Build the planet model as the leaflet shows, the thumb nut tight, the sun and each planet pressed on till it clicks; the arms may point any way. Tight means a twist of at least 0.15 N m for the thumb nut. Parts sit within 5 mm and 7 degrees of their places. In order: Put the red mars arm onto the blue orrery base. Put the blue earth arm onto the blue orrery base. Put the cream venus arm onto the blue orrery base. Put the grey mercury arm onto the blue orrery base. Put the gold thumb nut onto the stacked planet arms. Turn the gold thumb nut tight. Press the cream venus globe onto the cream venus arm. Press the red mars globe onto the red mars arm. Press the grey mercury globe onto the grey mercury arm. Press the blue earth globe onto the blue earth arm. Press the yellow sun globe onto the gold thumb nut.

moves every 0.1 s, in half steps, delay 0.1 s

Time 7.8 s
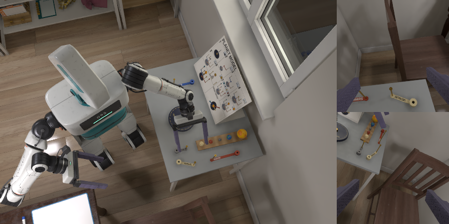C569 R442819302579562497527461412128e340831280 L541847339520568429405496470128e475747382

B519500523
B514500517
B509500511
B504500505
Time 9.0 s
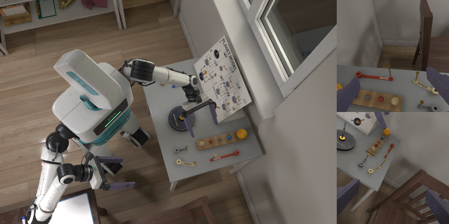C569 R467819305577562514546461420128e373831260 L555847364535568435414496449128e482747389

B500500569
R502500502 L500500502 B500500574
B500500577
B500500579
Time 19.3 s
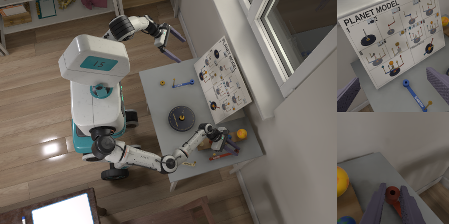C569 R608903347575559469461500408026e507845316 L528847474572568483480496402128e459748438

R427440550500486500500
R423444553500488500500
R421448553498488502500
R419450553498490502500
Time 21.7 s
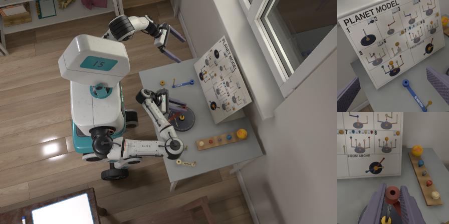C569 R533868398581559502502500400026e515823331 L528847474572568483480496402128e459748438

R498530500e502476510
R498530500e500482512
R500530498e499498506
R500530500e500506502
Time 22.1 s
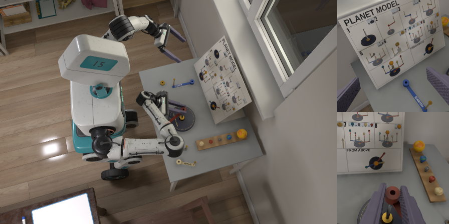C569 R533874398581559502502500400026e515819334 L528847474572568483480496402128e459747438

R500530500e500514500
R500530500e498518502
R500534500
R498538500
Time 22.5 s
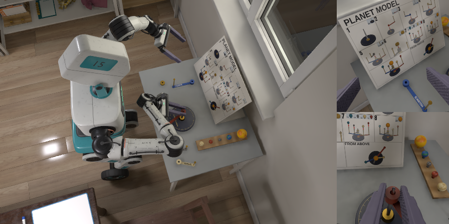C569 R533881398581559502502500400026e515821334 L528847474572568483480496402128e459748438

R500544500
R500550500
R500552500
R500550500
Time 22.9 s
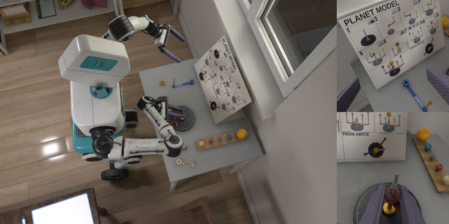C569 R533891398581559502502500400026e514827335 L528847474572568483480496402128e459748437

R500540500
R500530500500500500515
R500516500
hold
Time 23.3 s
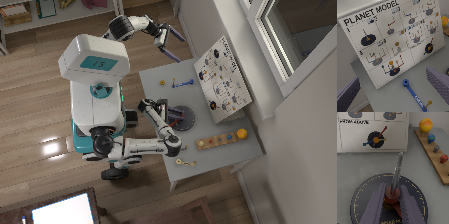C569 R533900398581558502502500400026e513832337 L528847474572568483480496402128e459748437

R500500500
hold
hold
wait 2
R500478500500496500500
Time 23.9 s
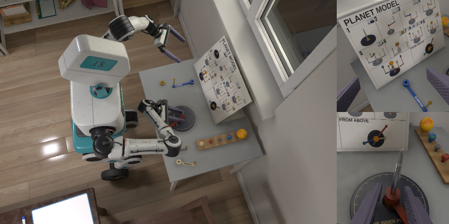C569 R533900398581559502502500400041e513832337 L528847474572568483480496402128e459748438

R500454502500492500500
R499430504500484502500
R499412506498474502500
R500406512498466502500
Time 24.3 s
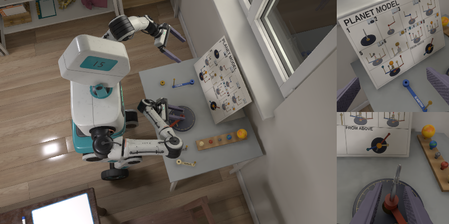C569 R533891398580559507509500400041e514826333 L528847474572568483480496402128e459748438

R502412520498464502507
R507434533498464502500
R512462549498464502500
R518496566500464502500e496478491
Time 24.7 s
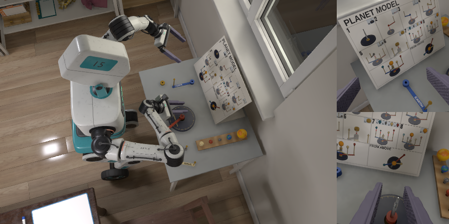C569 R533873403575561527535499406041e514810320 L528847474572568483480496402128e459748438

R521522581500464502500e502500508
R524540589498464500500e504518522
R525552593498464502500e505522534
R525556593500464502500
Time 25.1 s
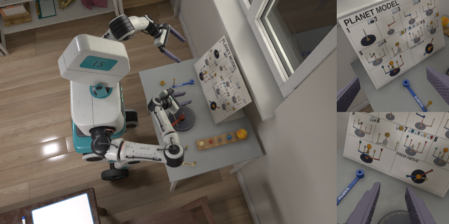C569 R538876419564562545558498419048e514809321 L528847474572568483480496402128e459747438

R525556593500464502500
R523558593500466502500
R523556591500466502500
R520556588498466502500
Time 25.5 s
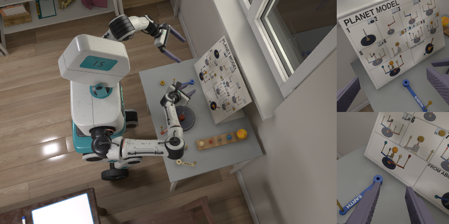C569 R543888440550563560577499437048e515814332 L528847474572568483480496402128e459747438

R519552582498468502500
R516542566500474502500
R512528547500482500500
R507514523500492500500
